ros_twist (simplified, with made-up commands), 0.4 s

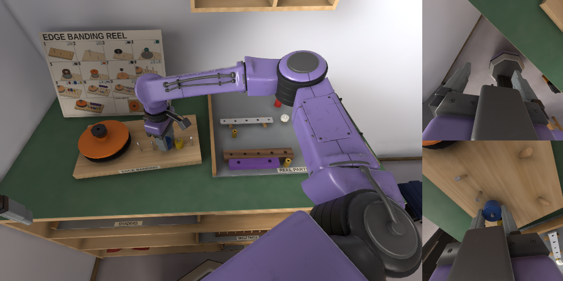R 530 -122 860, 0 0 -100, 65 -76 0, 39. L 428 277 950, 0 0 -100, 0 -100 0, 94. Base. Head -31 52. Camera 114 -39 1381, 52 -32 -79, -52 -85 0

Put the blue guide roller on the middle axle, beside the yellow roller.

right_twist: {linear: {x: 0.000, y: 0.000, z: -0.019}, angular: {x: 0.00, y: 0.00, z: 0.00}}
right_gripper: {position: 0.001}
left_twist: {linear: {x: 0.000, y: 0.000, z: 0.000}, angular: {x: 0.00, y: 0.00, z: 0.00}}
left_gripper: {position: 0.094}
cmd_vel: {linear: {x: 0.000, y: 0.000}, angular: {z: 0.000}}
head: {pan: 0.00, tilt: 0.00}
